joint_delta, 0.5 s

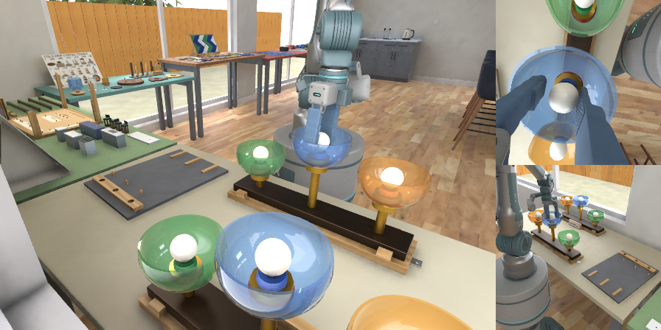R joints -54 2 126 -1 50 -54, 256 304 218, 2 1 -100, -95 -31 -2, 53. Torso joints 119. Base. Camera 737 805 484, -43 -79 -44, -88 47 1

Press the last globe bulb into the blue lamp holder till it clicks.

R501468452506589495500 B500500500
